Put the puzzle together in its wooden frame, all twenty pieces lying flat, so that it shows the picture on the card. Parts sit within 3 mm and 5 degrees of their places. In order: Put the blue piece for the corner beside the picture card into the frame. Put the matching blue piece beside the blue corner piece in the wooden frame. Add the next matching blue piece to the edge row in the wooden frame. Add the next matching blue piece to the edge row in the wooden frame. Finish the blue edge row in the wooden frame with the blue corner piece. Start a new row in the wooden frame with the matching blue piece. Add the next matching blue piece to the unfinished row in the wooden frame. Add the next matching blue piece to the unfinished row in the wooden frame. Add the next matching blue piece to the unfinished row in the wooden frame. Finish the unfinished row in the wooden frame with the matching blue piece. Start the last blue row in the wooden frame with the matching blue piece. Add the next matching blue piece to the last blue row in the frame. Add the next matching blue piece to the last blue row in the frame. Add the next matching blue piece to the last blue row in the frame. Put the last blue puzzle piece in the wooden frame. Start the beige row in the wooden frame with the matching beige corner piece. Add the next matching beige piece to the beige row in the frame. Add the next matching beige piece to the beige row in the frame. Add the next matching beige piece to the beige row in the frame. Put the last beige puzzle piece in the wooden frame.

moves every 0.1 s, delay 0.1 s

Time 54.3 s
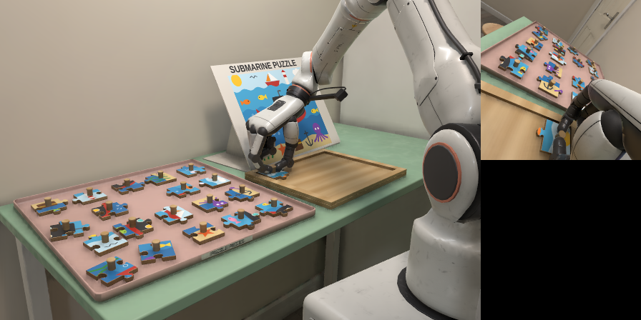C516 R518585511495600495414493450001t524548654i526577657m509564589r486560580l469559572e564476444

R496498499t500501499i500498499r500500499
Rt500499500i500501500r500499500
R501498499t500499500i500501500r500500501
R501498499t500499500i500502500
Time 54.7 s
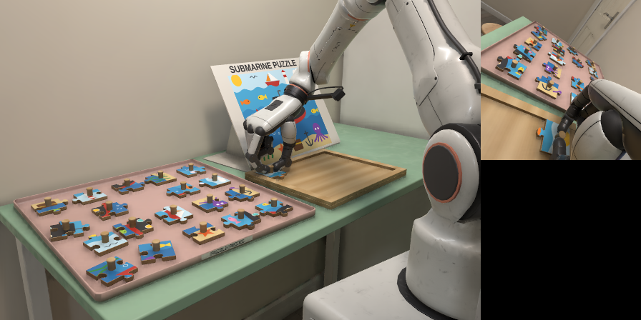C516 R517585511495600495414493450003t524547654i526578657m509564589r486560580l469559572e563476444

R501497499t500498500i500502500
R500496499t500495500i499507500m500499503r500499502l500499502
R500493499i499508499m500499508
R499488498t500499500m500499508r500498509l500499505
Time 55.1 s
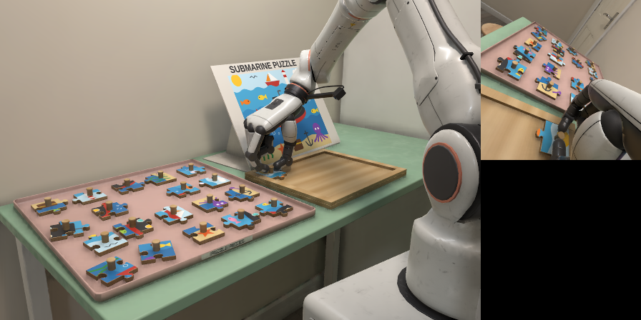C516 R517584510495600495414493450007t524544654i526582657m509564590r486560581l469559573e563476444

R494482492500498500500t501502500i500502500m500500509l501499504
R487479483501495500500i500502500m500500503r500499504l501498508
R476483472501491500500t500501500m500500503r500500503
R467488463501487500500m500500503r500500503l501499505
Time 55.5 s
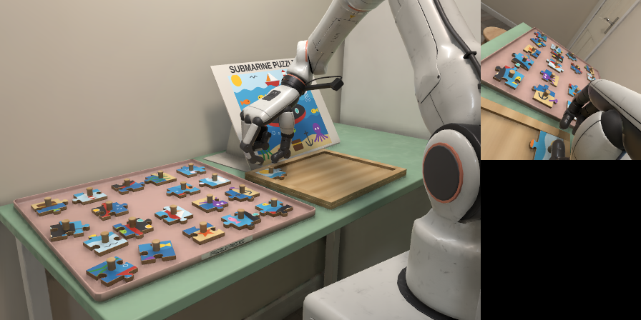C516 R514577507495600496415494447010t525544654i525588657m509563600r486558589l469557579e563472440

R463494457501485500500
R461497454501485500500m500500503r500499502
R461499454501485500500r500499502
R459500453500484500500m500499502
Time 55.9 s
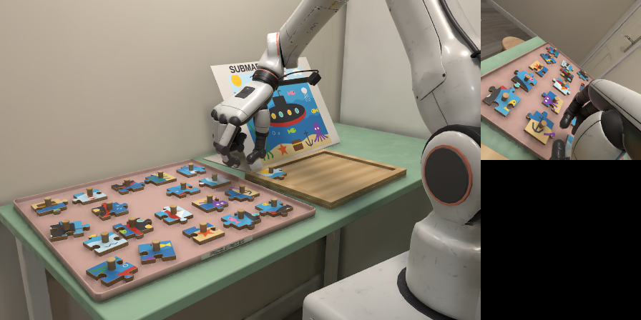C516 R496574487496600498430496428011t524544654i525590656m509562604r486557593l470556584e554467429

R461500455500485500500
R460499453500485500500
R460499453500485500500
R460499454500485500500
